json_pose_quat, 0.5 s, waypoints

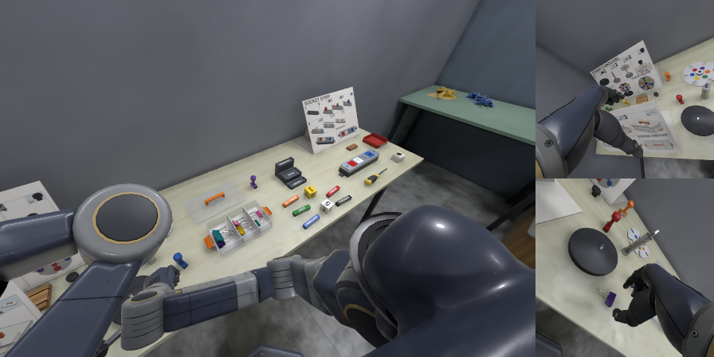R 406 74 54, 1 -17 -99, 99 11 0, 29, tips 15 16 124, 15 77 126, 6 43 74, -10 40 66, -21 39 59. L 433 320 374, 0 0 -100, -94 -34 0, 96, tips 15 12 123, 21 -106 124, 4 -106 125, -13 -107 122, -28 -104 102. Base. Camera 102 -46 668, 60 -42 -68, -57 -82 0
{"right": {"position": [0.406, 0.074, 0.054], "rotation": [0.062, 0.664, 0.743, -0.059], "gripper": 0.029, "thumb": [0.015, 0.016, 0.124], "index": [0.015, 0.077, 0.126], "middle": [0.006, 0.043, 0.074], "ring": [-0.010, 0.040, 0.066], "little": [-0.021, 0.039, 0.059]}, "left": {"position": [0.433, 0.320, 0.374], "rotation": [0.002, -0.818, 0.576, 0.000], "gripper": 0.096, "thumb": [0.015, 0.012, 0.123], "index": [0.021, -0.106, 0.124], "middle": [0.004, -0.106, 0.125], "ring": [-0.013, -0.107, 0.122], "little": [-0.028, -0.104, 0.102]}, "base": [0.000, 0.000, 0.000]}

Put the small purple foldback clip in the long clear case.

{"right": {"position": [0.407, 0.073, 0.020], "rotation": [0.065, 0.664, 0.743, -0.058], "gripper": 0.030, "middle": [0.006, 0.043, 0.075], "little": [-0.021, 0.039, 0.060]}, "left": {"position": [0.434, 0.320, 0.374], "rotation": [0.003, -0.818, 0.576, 0.001]}}
